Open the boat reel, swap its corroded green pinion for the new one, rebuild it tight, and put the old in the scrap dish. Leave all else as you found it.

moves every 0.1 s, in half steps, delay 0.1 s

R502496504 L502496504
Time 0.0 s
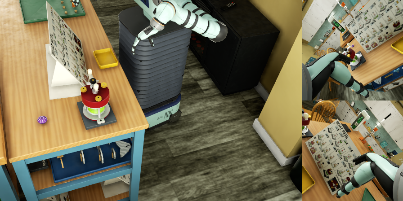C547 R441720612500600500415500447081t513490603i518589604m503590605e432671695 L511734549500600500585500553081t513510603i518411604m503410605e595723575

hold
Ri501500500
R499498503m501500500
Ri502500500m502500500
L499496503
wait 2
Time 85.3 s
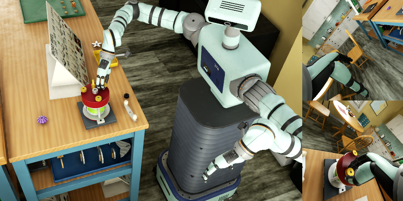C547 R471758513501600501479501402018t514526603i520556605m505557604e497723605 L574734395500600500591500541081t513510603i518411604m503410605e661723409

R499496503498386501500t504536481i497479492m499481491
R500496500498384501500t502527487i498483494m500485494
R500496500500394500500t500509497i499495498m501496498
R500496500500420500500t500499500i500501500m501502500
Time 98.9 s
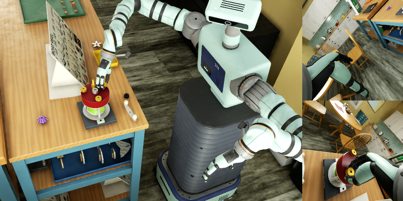C547 R471758513500600500444500417022t513523604i520559605m505557605e498709605 L574734395500600500591500541081t513510603i518411604m503410605e661723409

R499496503500448500500t502524492i499489498m500491496
R497498504500408500500t502524491
R498498501499388498500t502524490i499489497m499490496
R500496500499382498500
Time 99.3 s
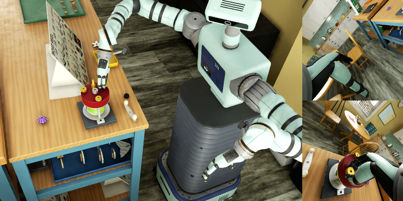C547 R470758514500600501500501400017t514528604i520557605m505556604e496716603 L574734395500600500591500541081t513510603i518411604m503410605e661723409

R499496498497384499500t501518493i498490497m500491497
R501496497497394499500t500506498i499497499m501497499
R502496499497418499500t500499500i500501500m501501500
R503496501499484498500t500499500i501502500m500502500
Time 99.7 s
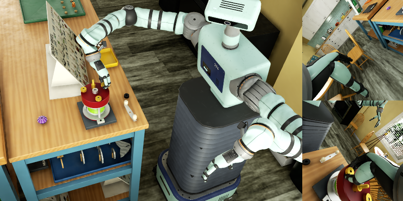C547 R470758513500600500569500427019t514526604i520558605m505556604e493721588 L574734395500600500591500541081t513510603i518411604m503410605e661723409

R504496503500552500500t499499500i501502500m500502500
R505498504501592502500m500502500
R503498505498610501500i500499500m501500500e519468576
R504496503498616501500t501502499m500499500
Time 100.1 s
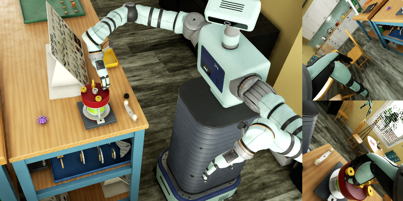C547 R470758513500600501515501401022t513524604i521559605m506558604e495717601 L574734395500600500591500541081t513510603i518411604m503410605e661723409

R503496501498614501500t500500501m500502501
R502496499497602499500t500503499i499499500m499499500
R502496499496580500500t501514496i499494499m499494498
R500496500498514501500t502524490i498489497m499488496
